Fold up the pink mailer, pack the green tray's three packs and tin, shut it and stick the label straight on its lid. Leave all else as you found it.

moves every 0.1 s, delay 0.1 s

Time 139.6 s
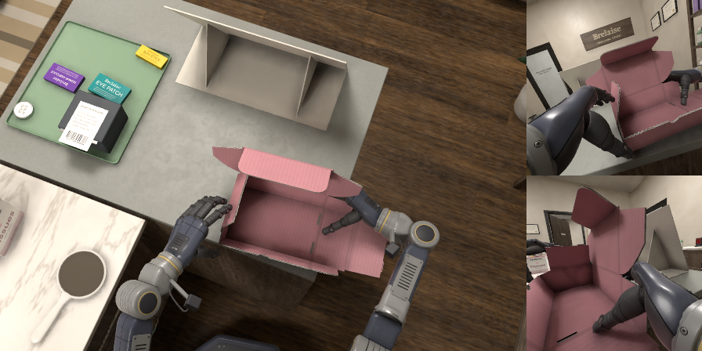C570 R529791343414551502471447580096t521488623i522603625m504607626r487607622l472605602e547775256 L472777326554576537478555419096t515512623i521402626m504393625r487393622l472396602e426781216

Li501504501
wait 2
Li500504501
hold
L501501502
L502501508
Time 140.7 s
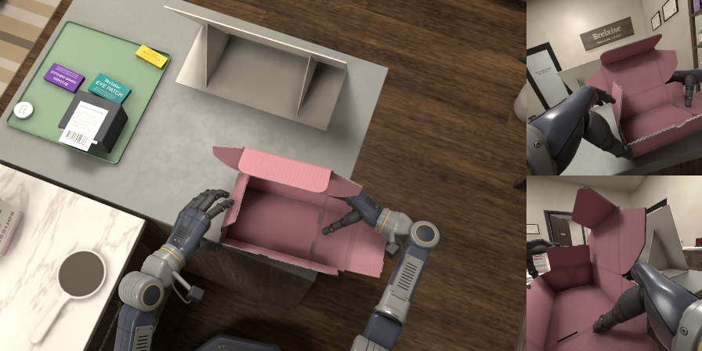C570 R529791343414551502471447579096t521488623i522603625m504607626r487607622l472605602e547775256 L473777332554576536478555419096t515513623i520406627m504393625r487393622l472396602e424783224

L506500515499502501500i501498500
L510503509497506505500
L514505502496509509500t499498501
L514506500496508512500
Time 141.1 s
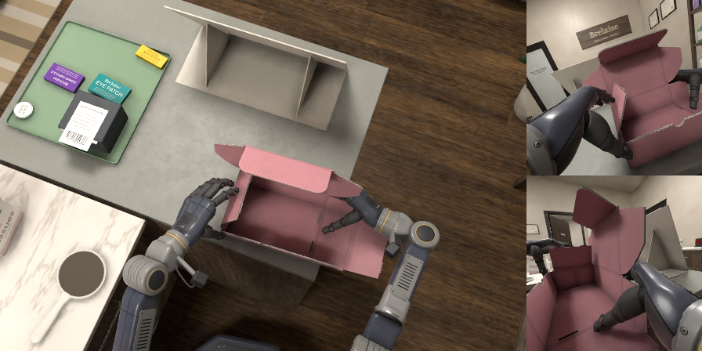C570 R529791343414551503471447579096t520489624i522603625m504607626r487607622l472605602e547775256 L477778336552579531471551419096t515513622i521403626m504393625r487393622l472396602e422786235

L512506499496506514500
L511506499497505515500
L510506499497504516500
L510506499497504516500i501500500
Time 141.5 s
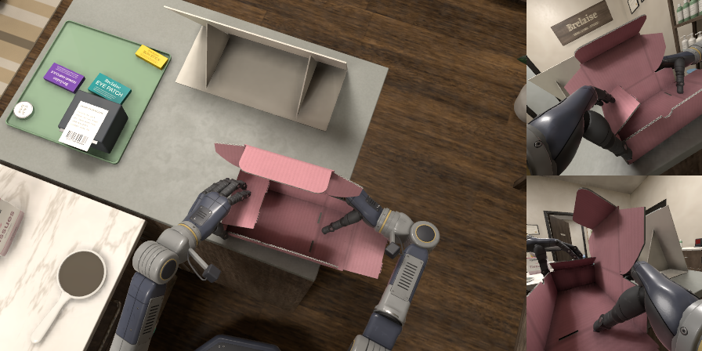C570 R529791343414551503471447579096t520489624i522603625m504607626r487607622l472605602e547775256 L481780336537590523455539420096t514513623i520403626m504393625r487393622l472396602e420786247

L509506499497504515500t501498501i501500500
L508507500497505515500i501500500
L505507499497507513500i501500500
L497505497499512507500t501497501
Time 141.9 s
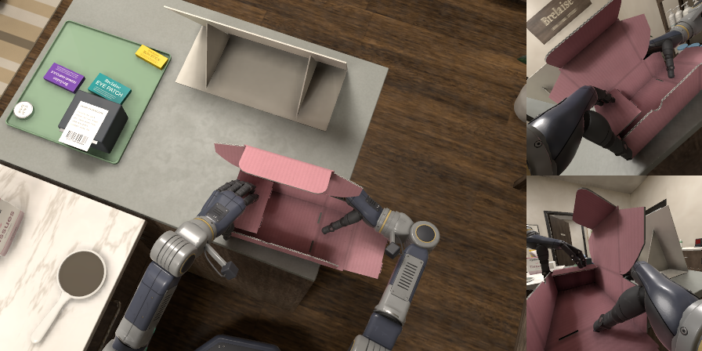C570 R529791343414551503471446579096t520489624i522603625m504607626r487607622l472605602e547775256 L483783335517597518442525422096t515513623i521402626m504393625r487393622l472396602e420785258

L491503495500517502500m500501500
L488502495501519500500t501499500
L488502497501519499500t500501499m500502500
L489502498500519499500t500502499m500502500e491498508
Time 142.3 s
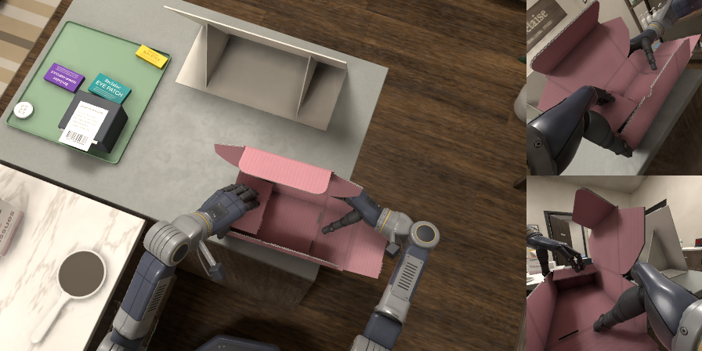C570 R529791343414551503471446579096t520490624i522603625m504607626r487607622l472605602e547775256 L480784333518597515424523440096t516510624i522401626m504393625r487393622l472396602e418785258

L490502500500519499500
L490502501500518500500
L491501501499518500500i499503500
L493501502499519500500i499503501m500502501
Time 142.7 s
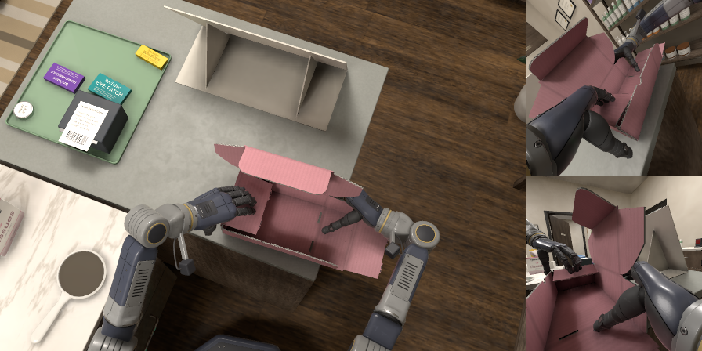C570 R529791343414551503471447579096t520490624i522603625m504607626r487607622l472605602e547775256 L476785333522597509410524464096t516512623i522400626m504394625r487393622l472396602e415783264

L494502504500519500500i499504501
L494502506500519500500m500500501
L495502507500519499500i500505501
L497502507500518499500m500499500
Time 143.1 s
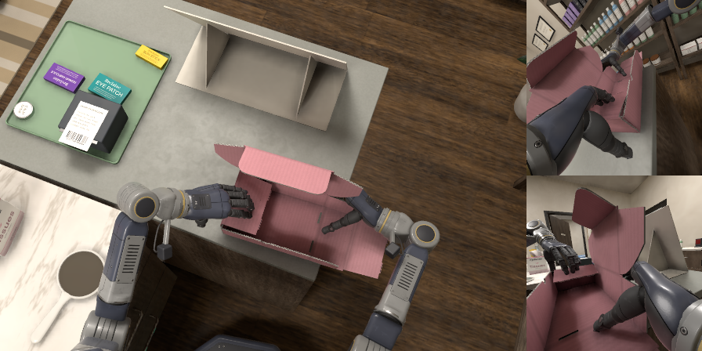C570 R529791343414551503471447579096t520490624i522603625m504607626r487607622l472605602e547775256 L473785335525597502404525491096t516512623i520400626m504394626r487393622l472396602e412779274

L497502508500518500500
L498502508500519500500
L499502507500517500500
L499502504500509500500i501506501
